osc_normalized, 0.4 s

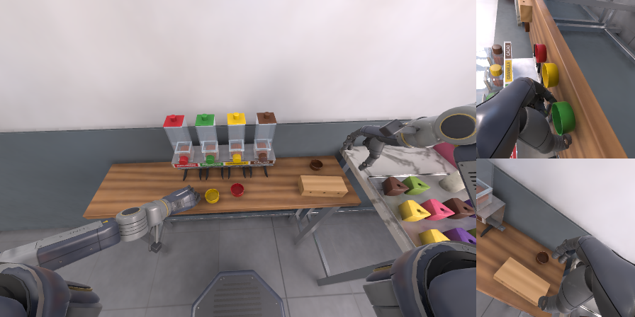R 431 -377 1044, -1 8 -100, 100 1 -1, 67, tips 15 5 124, 24 87 126, 6 87 125, -10 41 66, -22 39 59. L 434 182 823, 71 13 -70, -18 98 0, 36, tips 15 -11 125, 15 -81 125, 6 -43 74, -10 -40 66, -21 -39 60. Base. Camera 110 -4 1420, 65 -3 -76, -4 -100 0

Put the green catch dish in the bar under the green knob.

[0.000, 0.000, 0.000, 0.000, 0.000, 0.000, -0.41, 0.000, 0.000, 0.000, 0.000, 0.000, 0.000, 0.000, 0.000, 0.000, 0.000, 0.000, 0.000, 0.000, 0.000, 0.000, 0.004, 0.001, -0.017, 0.000, 0.000, 0.000, 0.62, -0.002, -0.034, 0.000, -0.001, 0.041, 0.000, 0.000, 0.000, -0.009, 0.000, -0.002, -0.009, 0.000, 0.000, 0.000, 0.000, 0.000, 0.000]
